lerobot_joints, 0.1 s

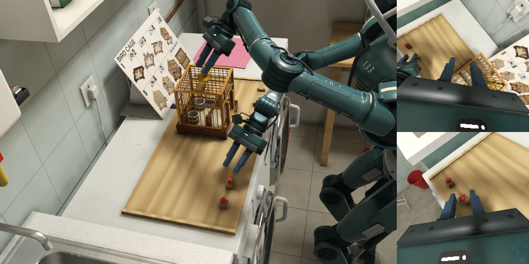R joints 68 -9 -80 76 -136 51 27, 472 272 938, 38 67 -64, 87 -48 2, 32. L joints 112 4 -93 62 -110 103 92, 606 73 1160, 48 42 -77, 66 -75 0, 36. Torso joints 375. Base. Camera 220 1127 1852, 29 -70 -65, -95 -30 -9
{"right_j1.pos": 68.2, "right_j2.pos": -9.3, "right_j3.pos": -79.8, "right_j4.pos": 76.1, "right_j5.pos": -135.7, "right_j6.pos": 51.4, "right_j7.pos": 26.7, "right_grip.pos": 29, "left_j1.pos": 112.3, "left_j2.pos": 3.9, "left_j3.pos": -93.2, "left_j4.pos": 62.0, "left_j5.pos": -109.6, "left_j6.pos": 103.2, "left_j7.pos": 92.2, "left_grip.pos": 32, "t1.pos": 374.6, "forward.pos": 0.0, "left.pos": 0.0, "turn_left.pos": 0.0}

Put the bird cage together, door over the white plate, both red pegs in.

{"right_j1.pos": 67.9, "right_j2.pos": -9.5, "right_j3.pos": -80.0, "right_j4.pos": 75.8, "right_j5.pos": -136.0, "right_j6.pos": 51.1, "right_j7.pos": 26.8, "right_grip.pos": 29, "left_j1.pos": 112.3, "left_j2.pos": 4.0, "left_j3.pos": -93.2, "left_j4.pos": 62.0, "left_j5.pos": -109.6, "left_j6.pos": 103.2, "left_j7.pos": 92.3, "left_grip.pos": 32, "t1.pos": 374.5, "forward.pos": -0.1, "left.pos": 0.2, "turn_left.pos": 0.0}
